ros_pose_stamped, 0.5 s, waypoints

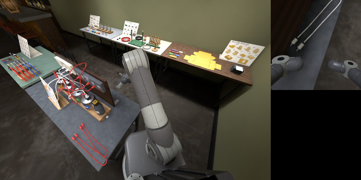R 702 187 960, 25 59 -77, 89 -46 -6, 43, tips 0 -34 158, 30 125 157, 0 32 160, -30 125 157. Base. Camera 15 141 1669, 62 -12 -77, -19 -98 0
pose: {position: {x: 0.7018, y: 0.1870, z: 0.9600}, orientation: {x: -0.807, y: -0.481, z: -0.277, w: 0.201}}
gripper: {position: 0.0425}
thumb: {thumb_x: 0.0000, thumb_y: -0.0339, thumb_z: 0.1581}
index: {index_x: 0.0303, index_y: 0.1249, index_z: 0.1569}
middle: {middle_x: 0.0000, middle_y: 0.0319, middle_z: 0.1602}
ring: {ring_x: -0.0303, ring_y: 0.1246, ring_z: 0.1571}
base: {forward: 0.0000, left: 0.0000, turn_left: 0.000}

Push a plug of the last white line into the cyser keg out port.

pose: {position: {x: 0.6864, y: 0.2577, z: 0.8754}, orientation: {x: -0.621, y: -0.736, z: -0.170, w: 0.211}}
thumb: {thumb_x: 0.0000, thumb_y: -0.0341, thumb_z: 0.1574}
index: {index_x: 0.0303, index_y: 0.1253, index_z: 0.1563}
middle: {middle_x: 0.0000, middle_y: 0.0320, middle_z: 0.1601}
ring: {ring_x: -0.0303, ring_y: 0.1248, ring_z: 0.1573}
